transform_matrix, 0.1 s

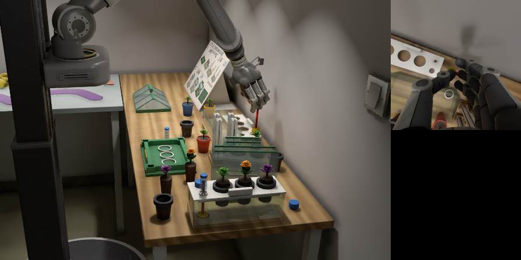R 724 62 178, 43 -1 -90, 27 -95 14, 4, tips 0 -13 175, 30 7 177, 0 14 179, -30 7 177. Base. Camera 132 -1495 734, 20 90 -38, 98 -21 2
matrix: 0.859 0.272 0.434 0.724 0.307 -0.952 -0.013 0.062 0.409 0.144 -0.901 0.178; gripper: 0.004; thumb: 0.000 -0.013 0.175; index: 0.030 0.007 0.177; middle: 0.000 0.014 0.179; ring: -0.030 0.007 0.177
base: 0.000 0.000 0.000

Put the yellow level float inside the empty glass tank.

matrix: 0.839 0.339 0.426 0.711 0.367 -0.930 0.016 0.059 0.402 0.143 -0.905 0.213; gripper: 0.000; thumb: 0.000 -0.008 0.174; middle: 0.000 0.008 0.177
